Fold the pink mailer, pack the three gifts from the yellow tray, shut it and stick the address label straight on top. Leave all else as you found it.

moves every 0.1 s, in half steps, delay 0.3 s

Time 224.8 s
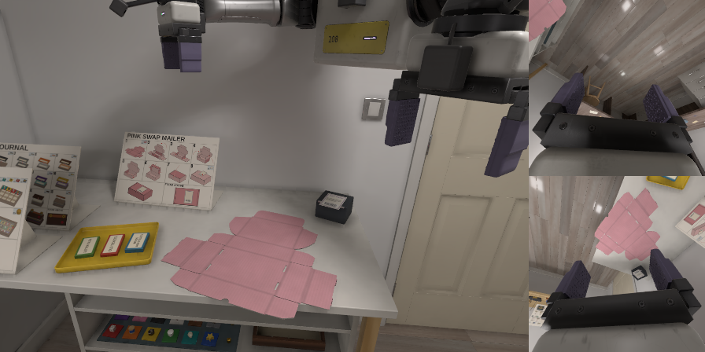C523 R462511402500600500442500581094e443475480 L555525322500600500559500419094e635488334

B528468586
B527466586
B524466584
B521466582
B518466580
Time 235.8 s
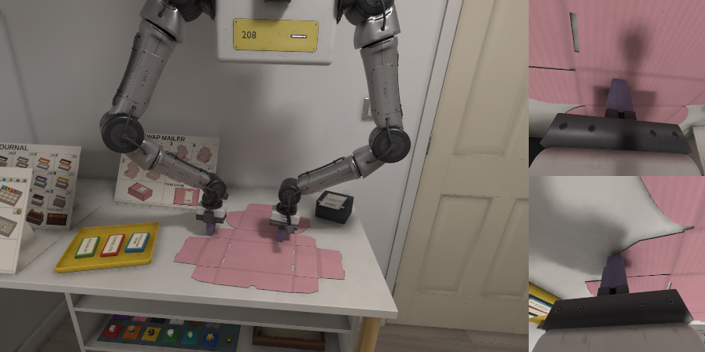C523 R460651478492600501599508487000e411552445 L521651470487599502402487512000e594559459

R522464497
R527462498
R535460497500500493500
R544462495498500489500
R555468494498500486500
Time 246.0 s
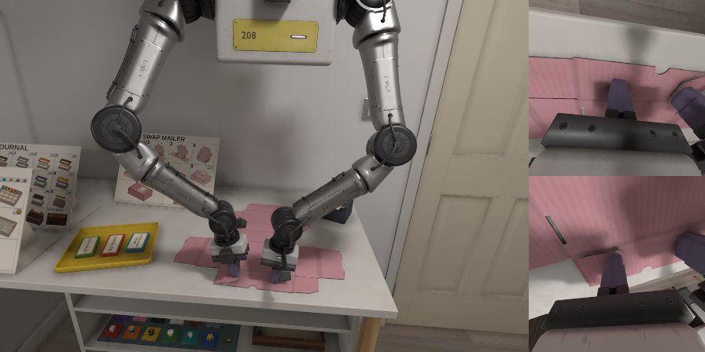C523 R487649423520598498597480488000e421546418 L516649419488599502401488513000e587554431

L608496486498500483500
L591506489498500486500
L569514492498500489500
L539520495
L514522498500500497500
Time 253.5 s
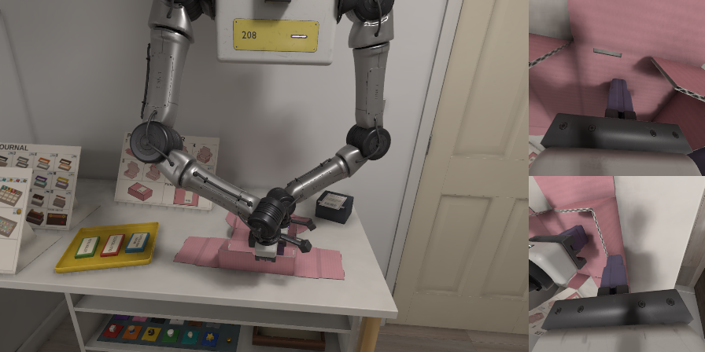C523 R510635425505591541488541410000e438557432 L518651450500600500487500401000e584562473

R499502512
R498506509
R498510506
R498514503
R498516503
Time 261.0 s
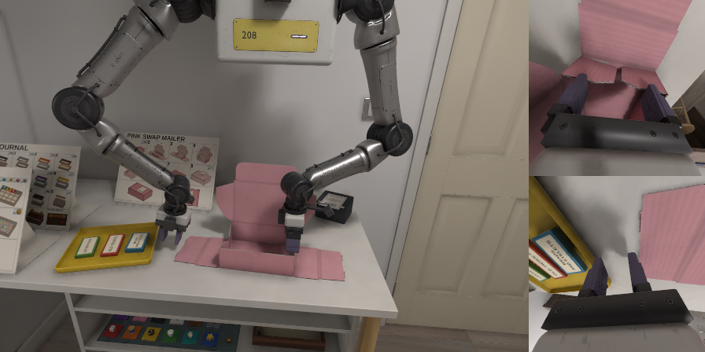C523 R432643454479598503598521493035e390536439 L529635443501600503488503401084e599559470

R501538508500504500500
R502536507
R500520500
R505510496
R511504498496500499500
R511498498478496503500
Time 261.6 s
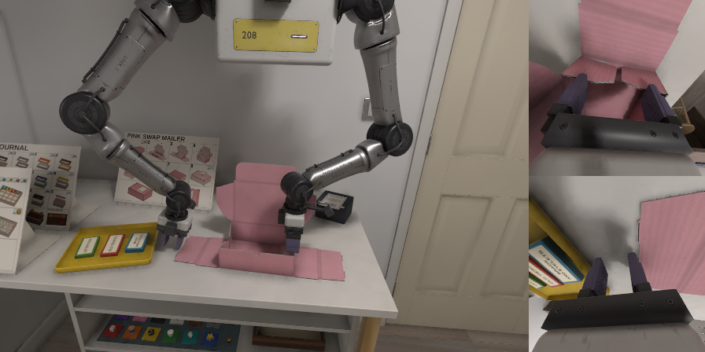C523 R432650456479598503597521491035e394540440 L529635443501600503488503401084e599559470

R508490499461492505500
R509476502466504502500
R512464504485516496500
R517452500506516489500
R528442496518510483514
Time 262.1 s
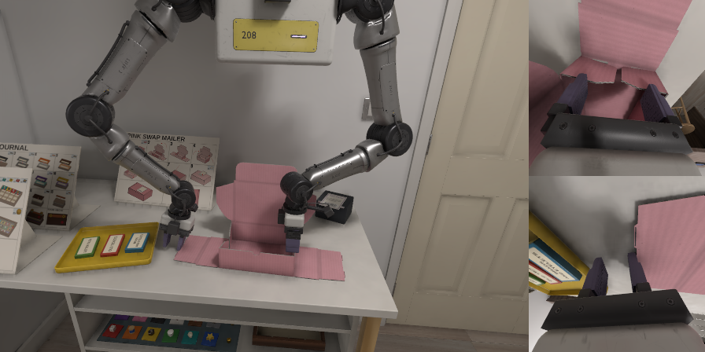C523 R433649455477596485597522489034e394542446 L529635443501600503488503401084e599559470

R544432491523500480500
R561426486524494478527e479466459
R572430484515494476500e489478464
R576440485502498477540e498490479
R577458488497500475500
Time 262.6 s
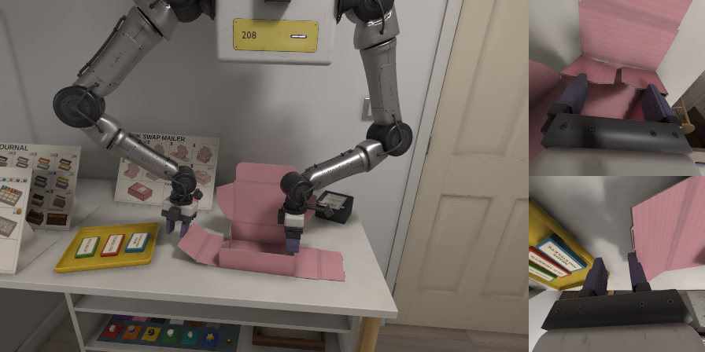C523 R440634455487599497598513483034e386533441 L529635443501600503488503401084e599559470

R580476488496500469500
R580500488495500464500
R580516488495500464500
R577534488495500464500
R577544488494500465500
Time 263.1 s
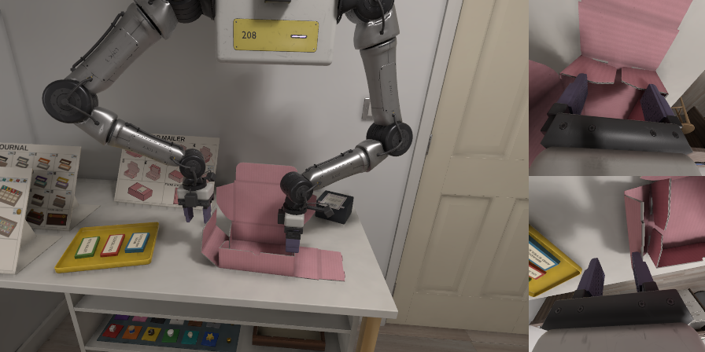C523 R461622452511599499598489485054e388534438 L529635443501600503488503401084e599559470

R554546491497500475500
R535540494498500489485
R520532497502500514500
R515522496505500534481
R508520499507500543500
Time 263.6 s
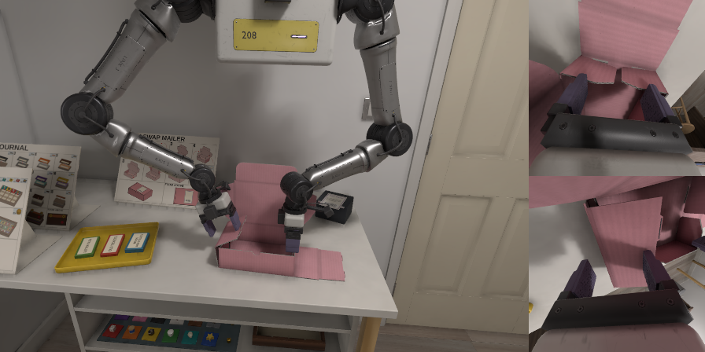C523 R479632449539592495591461487075e396542440 L529635443501600503488503401084e599559470

R499524502507500543475
R494528501505500536500
R488530503504500528485
R486532502504500521500
R489530502504500515500
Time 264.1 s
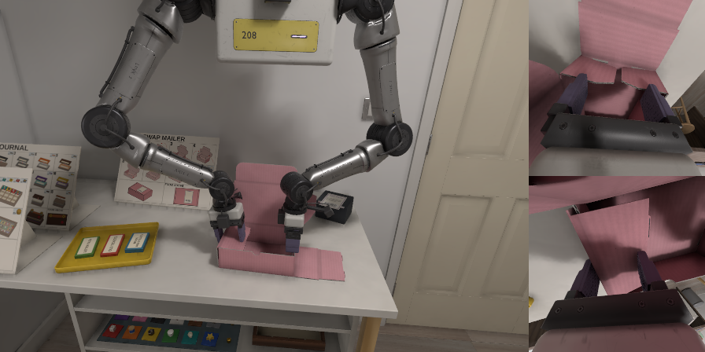C523 R482638449510600499598490485052e411549434 L529635443501600503488503401084e599559470

R490530503
R493528502499500504500
R496518502
R497506500500500500467
R493502500
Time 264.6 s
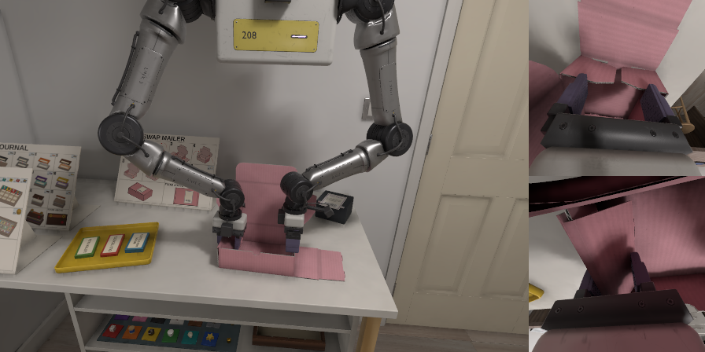C523 R479646449496600501599505485041e417552435 L529635443501600503488503401084e599559470

R487502500
R487500500501500496500
R489498502498500489500
R487498500497500488500
R487498500498500489500
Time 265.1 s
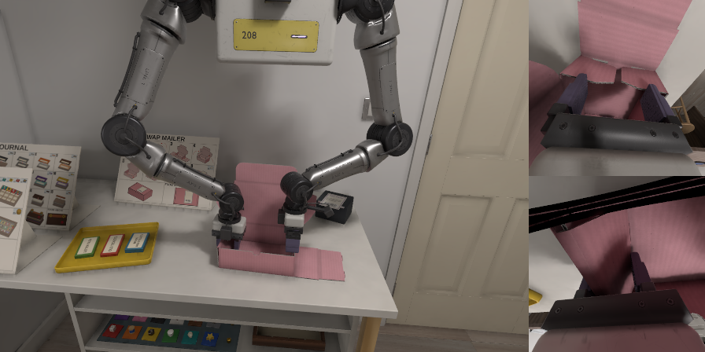C523 R478648449496600501599504485033e416552435 L529635443501600503488503401084e599559470

R494498501499500492500
R497498500
R497498500500500500500
R494498501500500503497
R496498499500500503500
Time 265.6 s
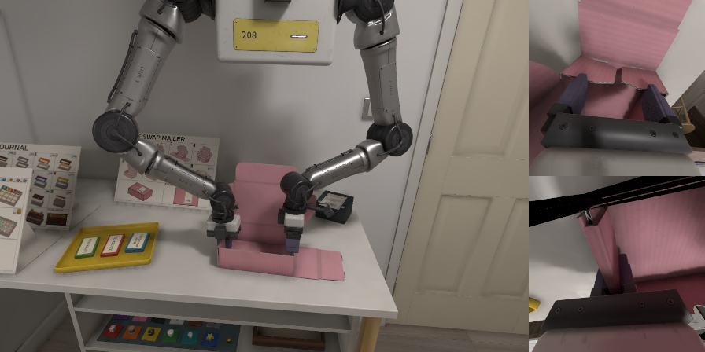C523 R477647449505600500599495485011e412550436 L528635443501600503488503401084e598559470

R496500499501500506500
hold
R497498500
hold
hold
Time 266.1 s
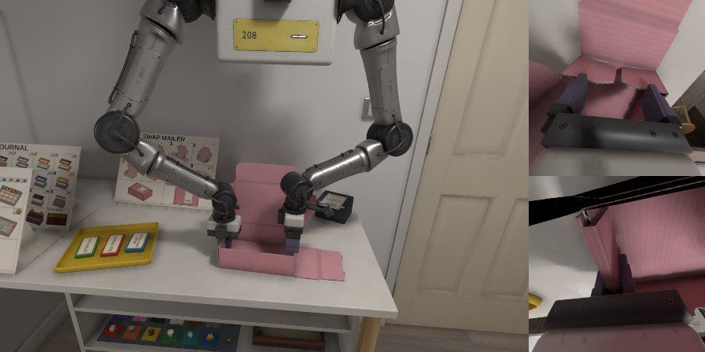C523 R476647449500600500599500485009e413551436 L528635443501600503488503401084e598559470

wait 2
R497506500
R497512500
R497518500
R497524500
R497528500
R497530500
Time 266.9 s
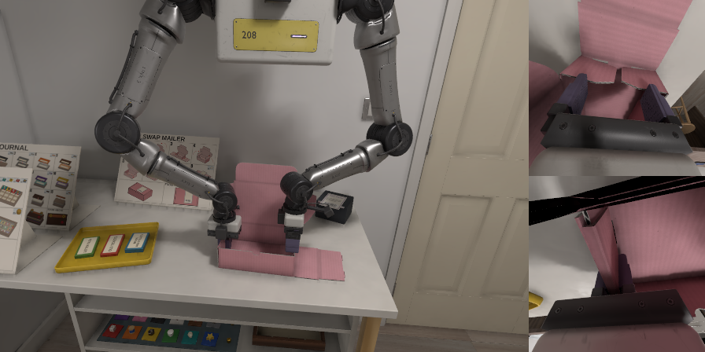C523 R476648449500600500599500485009e414551436 L528635443501600503488503401084e599558470

R497530500
R497532500
hold
R497528500
R497520500
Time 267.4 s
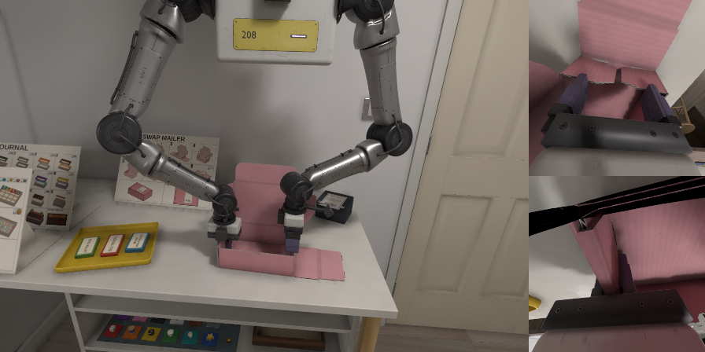C523 R476649449500600500599500485009e415551436 L528635443501600503488503401083e599558470

R497512500
R497510500
hold
hold
L503488500506522499492
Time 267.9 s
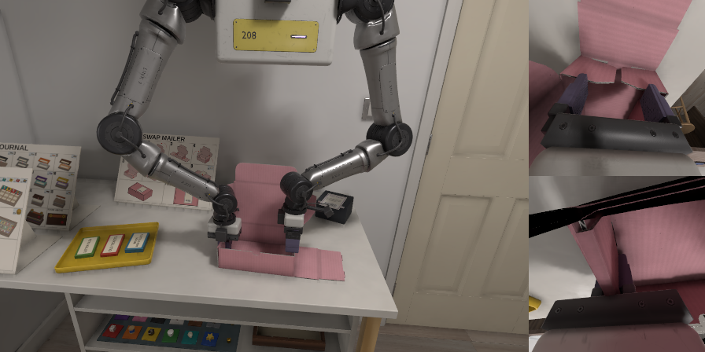C523 R476649449500600500599500485009e414551436 L528635443501600503488503401083e599559470

L508460496508546496500
L531444489506566495500
L562452487508578493500
L592488484509584492500
L604524481506584492500
L612546482506584492500
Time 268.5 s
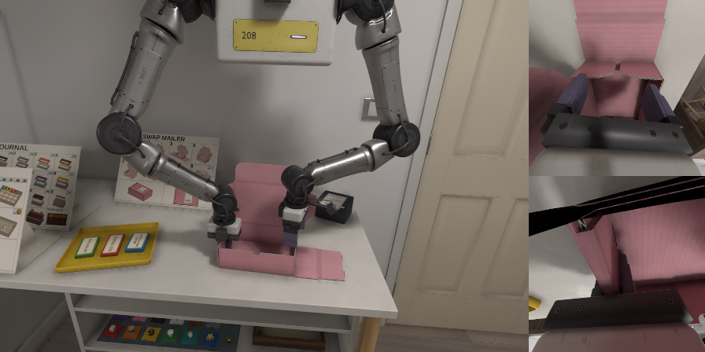C523 R476649449500600500599500485009e414551436 L533626442505600505453507412078e607555461

L612550482508584493500
L610550480508584493500
L607548481506582492500
L590542483505572494500
L570532487504556495500
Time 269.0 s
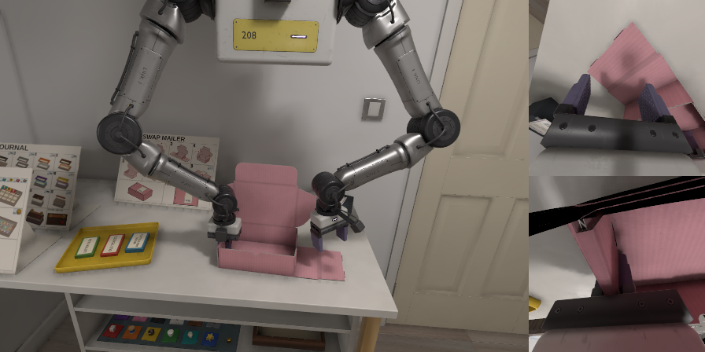C523 R476649449500600500599500485009e414551436 L562634437516599503406516471075e623544449

L538518493502530497500
L511506498501510498500
hold
hold
L501520498
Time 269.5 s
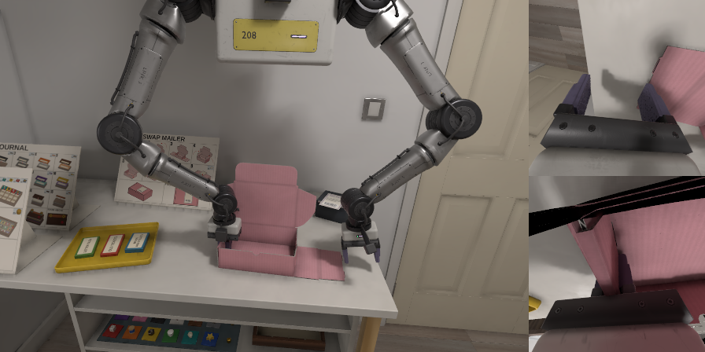C523 R476649449500600500599500485009e414551436 L580642433521598497404521519075e627539445

L501538498
L498536499
L497522500
L494510501
L486504502496502502500
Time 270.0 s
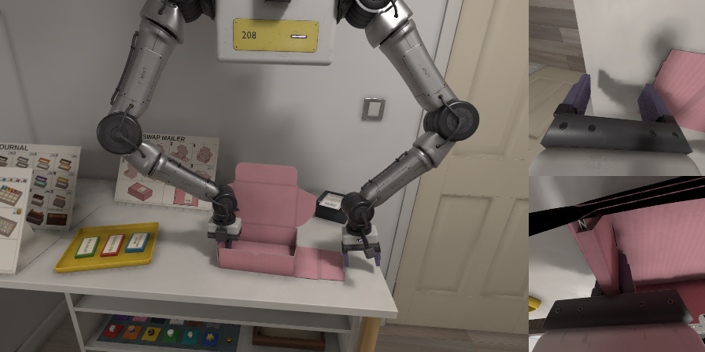C523 R476649449500600500599500485009e414551436 L580647433521598497404521519075e623542445

L487498500478506503500
L490490503460506507500
L494478508467494507500
L490466513487484508500
L484452508508484509500
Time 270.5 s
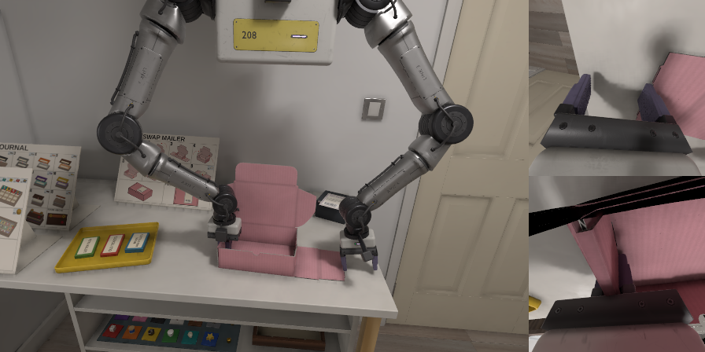C523 R476649449500600500599500485009e414551436 L579648433520597486404522519075e624543449

L472444507522492511500
L455434503530500513500
L436430505532506514500
L420434510520506517500
L409444514510502520500
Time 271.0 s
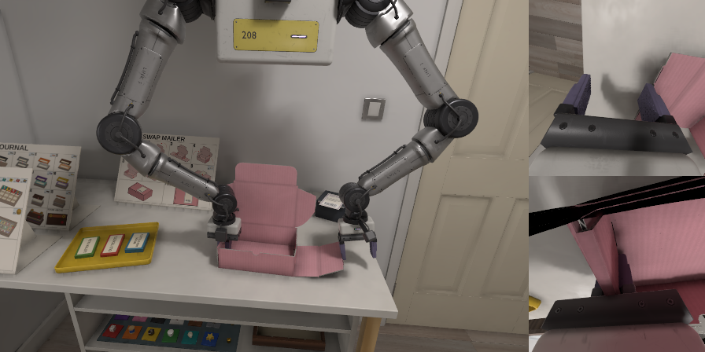C523 R476649449500600500599500485009e414551436 L575637435514598487402515510075e630537449

L405462516506500525500
L405480516504500531500
L405500516506500535500
L405516516507500538500
L412532514507500538500
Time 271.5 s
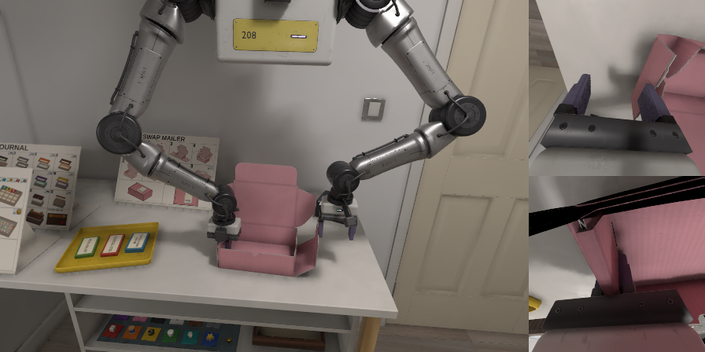C523 R476649449500600500599500485009e414551436 L554623438496600501401496515075e627539445

L420544512505500536500
L443546509504500525500
L465540506502500511484
L479530504498500486500
L485524504495500464480
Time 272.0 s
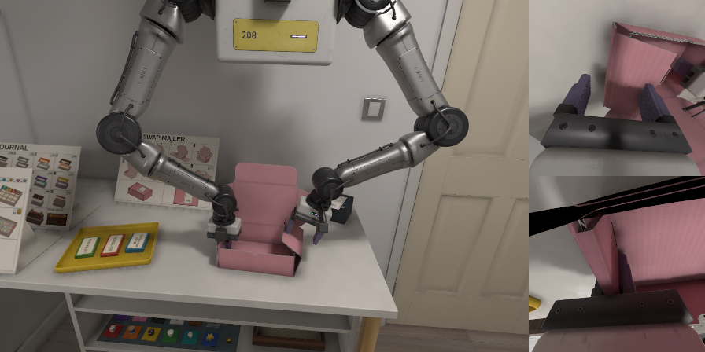C523 R476649449500600500599500485009e414551436 L530630441463593506408463514075e617547445

L492522501494500455500
L500524500493500457473
L507526498494500465500
L511528498496500472482
L513530500497500478500
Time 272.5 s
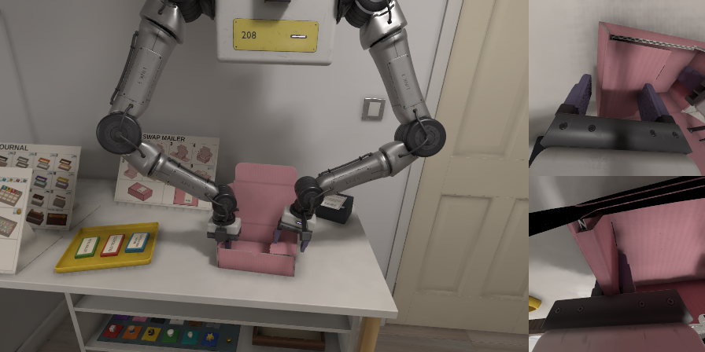C523 R476649449500600500599500485009e414551436 L526637442484599503402483514064e603554445

L510530500496500485496
L510532500499500492500
L507530500
L504518501
L503506500500500500469
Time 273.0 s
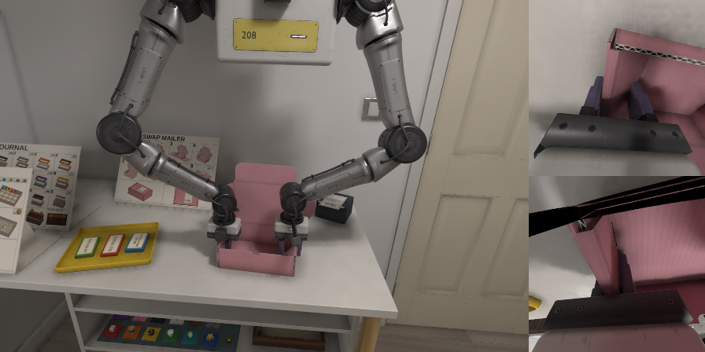C523 R476649449500600500599500485009e414551436 L528645441504600499401504515039e595557446

L506502499
L508500499
L508502499500500503500
L507502498501500506500
L501500498501500508500
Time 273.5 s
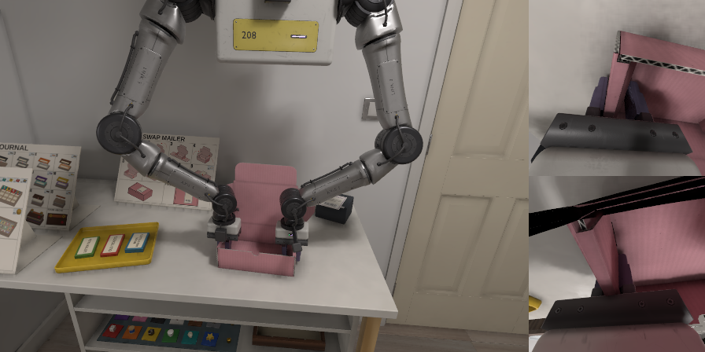C523 R476649449500600500599500485009e414551436 L529647441503600500401503515023e596556446

L503500500502500511500
L506500499501500508497
L506500499501500506505
L507500498
L508500499502500501500
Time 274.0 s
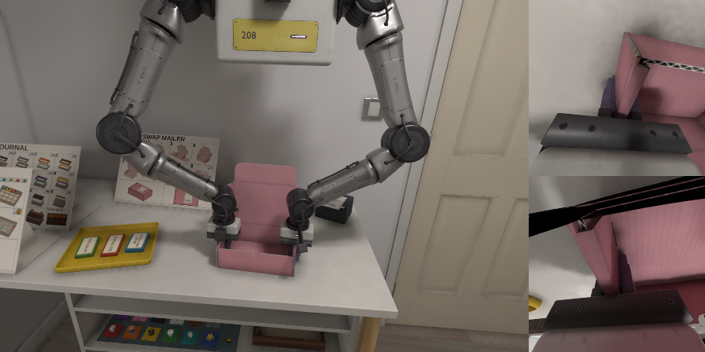C523 R476649449500600500599500485009e414551436 L530647441496600501401496515010e599555446

L508500499500500497500
L506500499498500496500
L506500499500500497500
hold
hold
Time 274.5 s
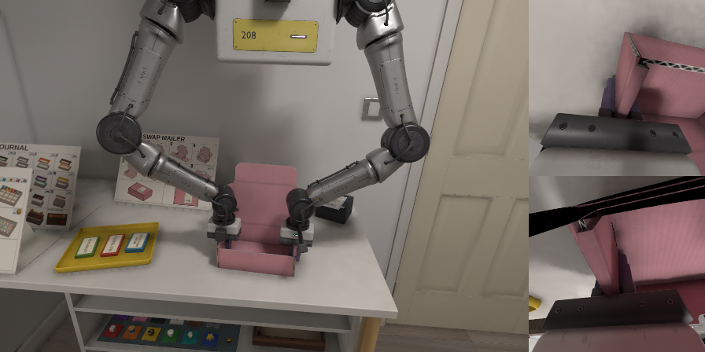C523 R476649449500600500599500485009e414551436 L530647441499600500401499515009e599556446

L506506499500500500509
L506512499
L506518499
L506522499
L504522501
L504524501
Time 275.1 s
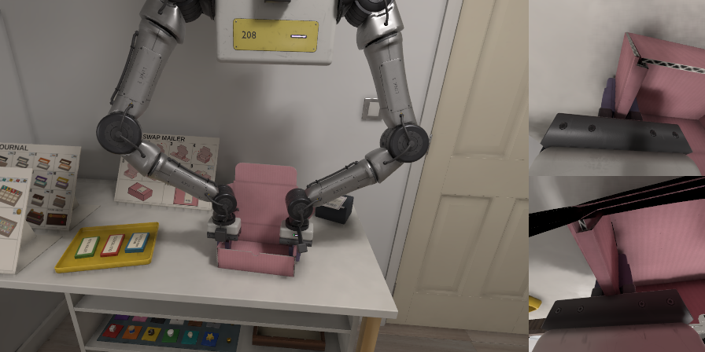C523 R476649449500600500599500485009e414551436 L531648441500600500401500515009e598556446

L504526501
L504528501
L504530501
L504528501
L504520501
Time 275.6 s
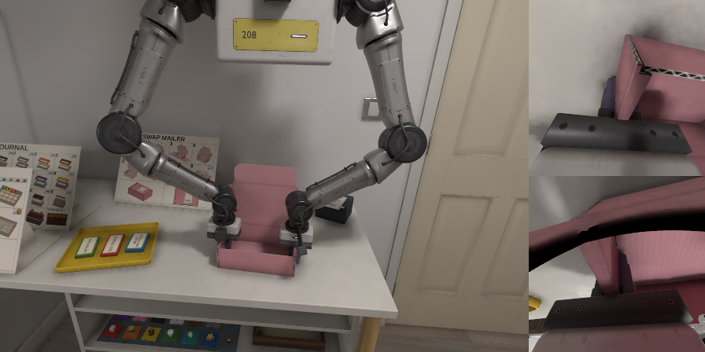C523 R476649449500600500599500485009e414551436 L531649441500600500401500515009e597556446

L506510502
hold
L504510501
hold
hold
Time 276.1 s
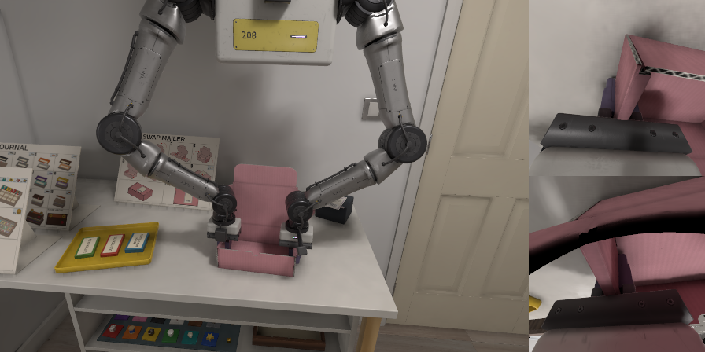C523 R476649449500600500599500485009e414551436 L531649441500600500401500515009e597556446

R499504502500500500515 L504504501500500500515
R497500500500500500519 L503500500500500500519
hold
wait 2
R502496501500500500538 L503498500500500500512
R502470501 L503480500
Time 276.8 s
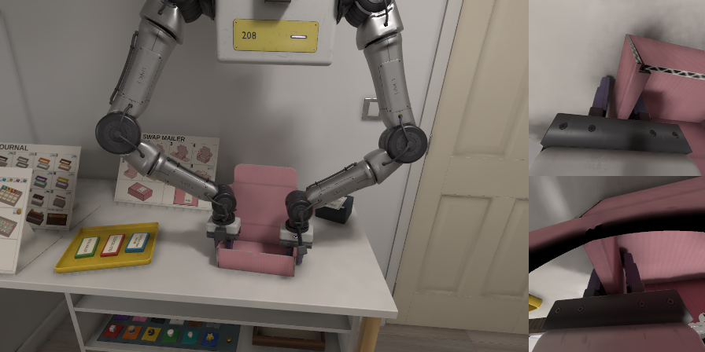C523 R476649449500600500599500485028e414551436 L531649441500600500401500515028e597556446

R503440500 L502458501
R501410498e461472478 L500438500
R494396501 L500424500
R454426505 L504418498500496500500
R409472511500498500500 L510420497500488500500
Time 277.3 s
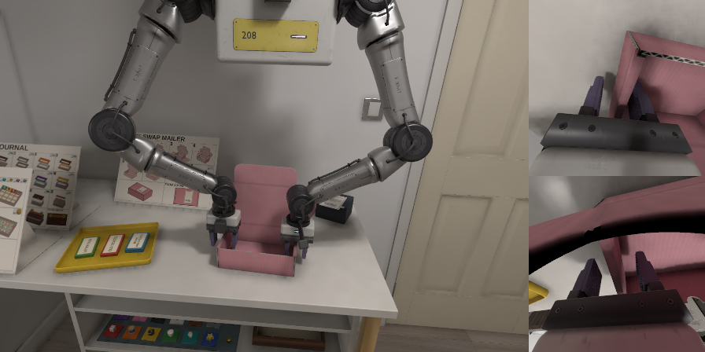C523 R476637449500600500599500485064e408547434 L531641441500600500401500515040e602554445

R382504516500492500500 L527432491500458500500
R380518517500488500500 L550446483500428500500
R381524515500486500500 L569454482500412500500
R381524515500486500500 L572458487500408500500
R379526514500484500500 L570460500500408500500
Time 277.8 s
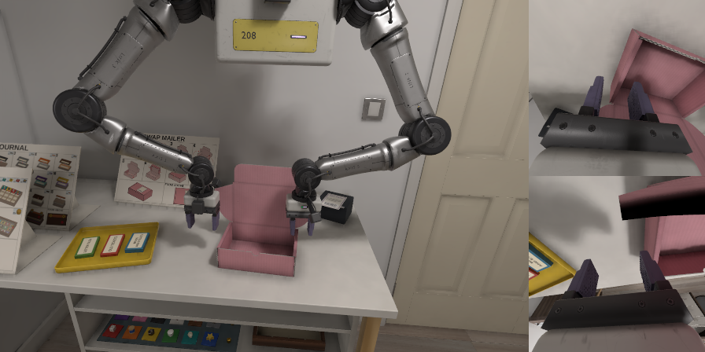C523 R453629452500600500600500490066e389535436 L537621439500600500401500486040e614549448

R380526517500484500500 L570460517500408500500
R380526517500486500500 L567460531500410500500
R382524516500486500500 L561462539500412500500
R398520513500488500500 L549468537500424500500
R422516511502490501500 L536476532500442500500
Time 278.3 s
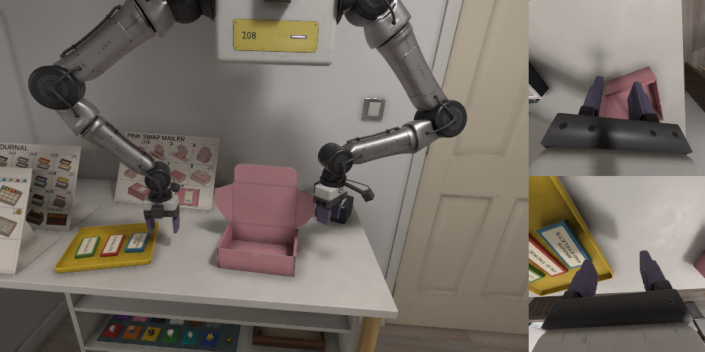C523 R421636456500600500600500504066e377522443 L556610441500600500445500417040e630540464

R459510504 L520486517500468500500
R487504500
hold
L500502500501500498500
hold
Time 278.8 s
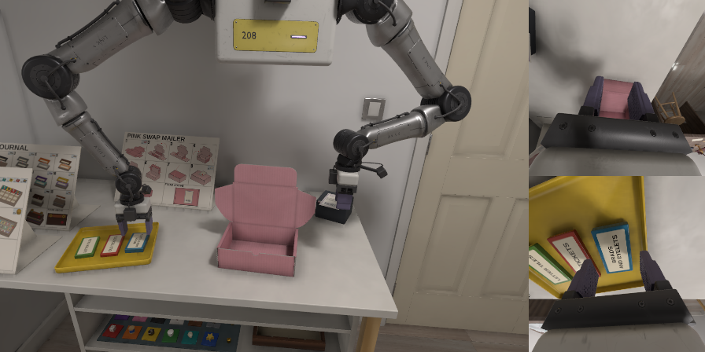C523 R404639459500600501599500511066e373519446 L564604447500600500485500401040e637534474

L500500500500500500500
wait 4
R503502500
hold
R500500500
hold
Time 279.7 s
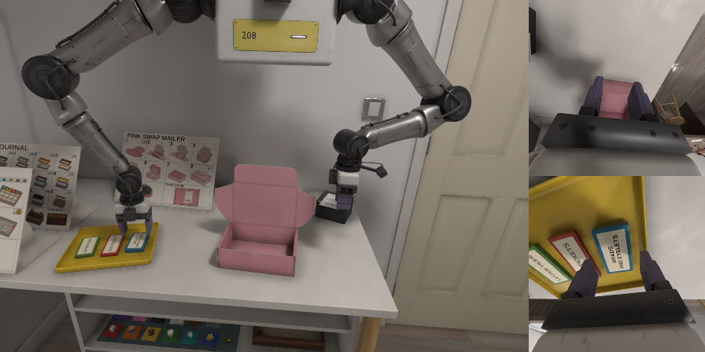C523 R405639459500600501599500511066e373519446 L564604447500600500485500401040e637534474

R497510500
R498528499500498500500
R498540499
R497542500
R499534502500500500497
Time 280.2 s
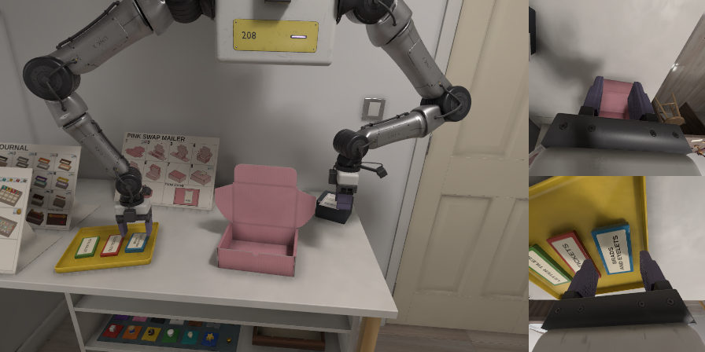C523 R404642458500600501599500512066e375521446 L564604447500600500485500401040e637534474

R500524500
R500514500
hold
hold
R498500499500500500497
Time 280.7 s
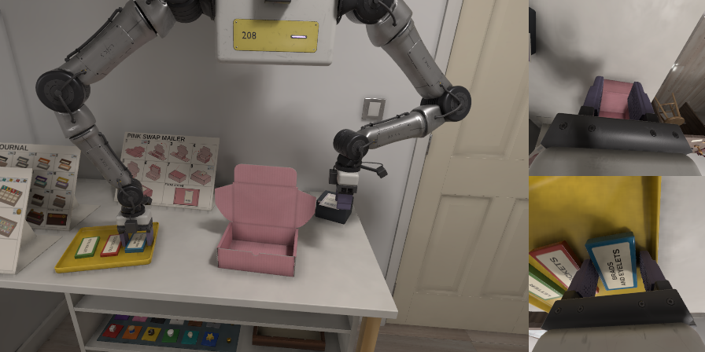C523 R404650459500600501599500512066e379527446 L564604447500600500485500401040e637534474

hold
R500500500500500500497
hold
R500500500500500500497
hold
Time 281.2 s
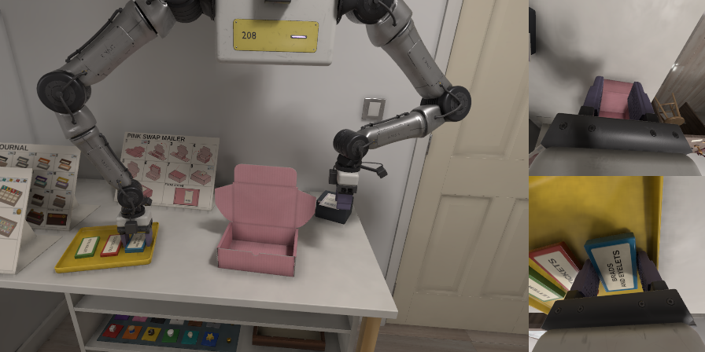C523 R404650458500600501599500512057e379527446 L564604447500600500485500401040e637534474

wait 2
R500468500500502500500
R506436499500504500500e467452490
R528422496500506500500
R563430493500508500500
R599450492500508500500
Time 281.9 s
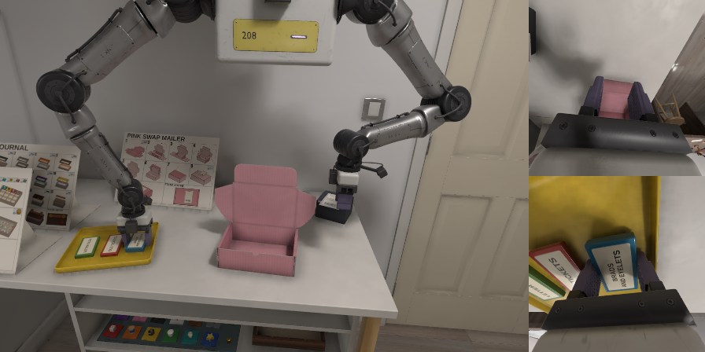C523 R404646458500600501599500511055e376522445 L564604447500600500485500401040e637534474

R620470488500508500500
R628482487500508500500
R628484486500508500500
R627486488500508500500
R627486488500508497500
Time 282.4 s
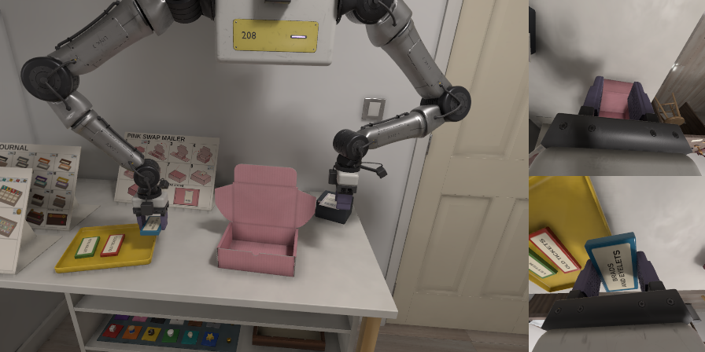C523 R426632456500600500600500504055e378524440 L564604447500600500485500401040e637534474

R627486488501506498500e573556470
R625486487500506500500e581558469
R626488485500508500500
R624488488500508500500
R625488487500508500500
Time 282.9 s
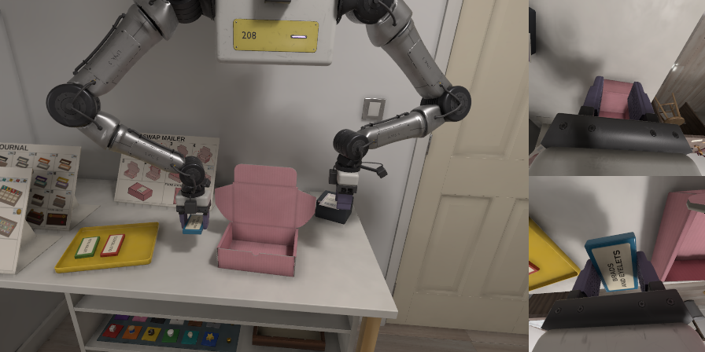C523 R460628453500600501600500497055e396539433 L564604447500600500485500401040e637534474

R626492485500508500500
R628496487500508500500
R622500487498508499500
R598512489498506499500
R569522492500504500500
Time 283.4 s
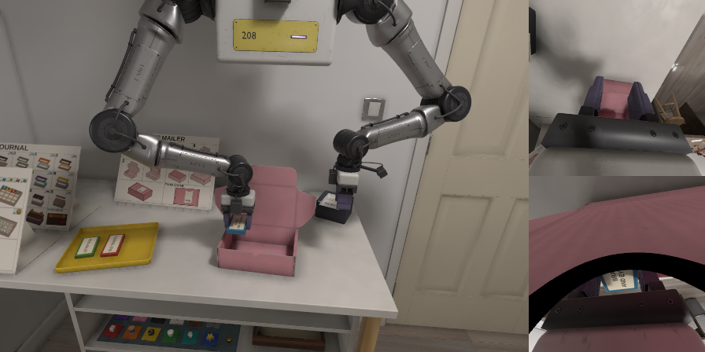C523 R494626449500600501599500490055e422552430 L564604447500600500485500401040e637534474

R535518497
R511506498
hold
hold
hold
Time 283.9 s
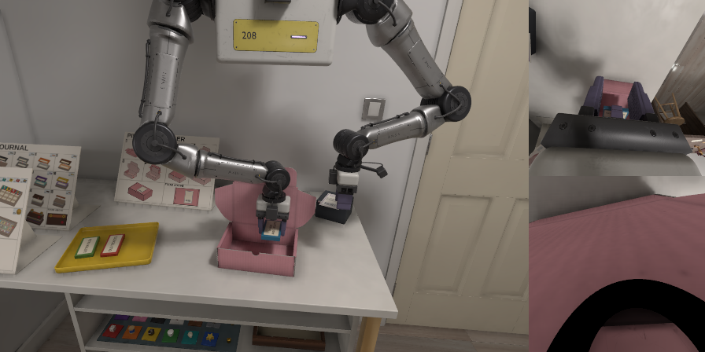C523 R514629447500600500599500486055e438556431 L564604447500600500485500401040e637534474

R500500500500502500500
R500514500500502500490
R500538500
R500554500
R499560502
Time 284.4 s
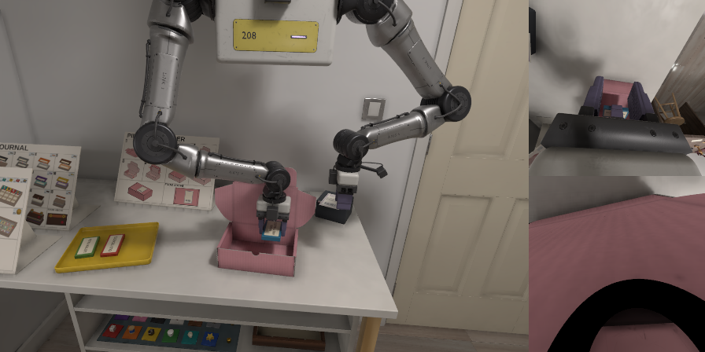C523 R513630447500600500599500485055e438556431 L564604447500600500485500401040e637534474

R499558502
R498558499
R498548499
R500530500
R500514500
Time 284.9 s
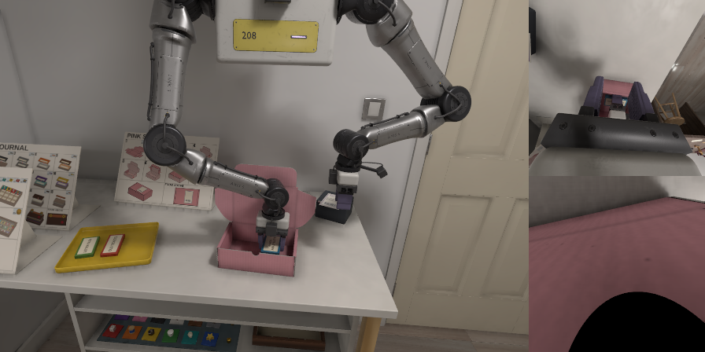C523 R513646447500600500599500485055e443559435 L564604447500600500485500401040e637534474

R500508500
R500504500500500500510
hold
hold
hold
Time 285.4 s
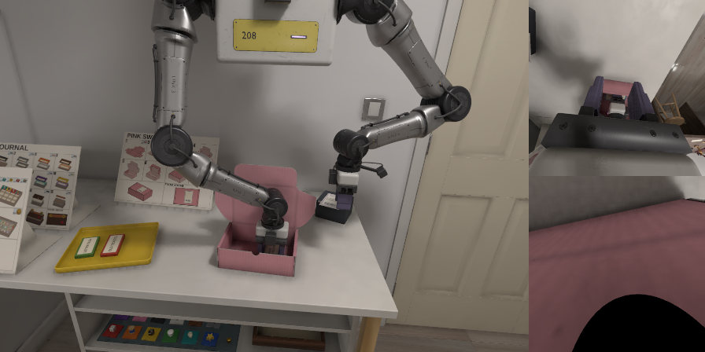C523 R513650447500600500599500485055e445559437 L564604447500600500485500401040e637534474

hold
hold
R493466500500496500500
R481432498500494500500
R445418493500492500497
R409422491500492500500
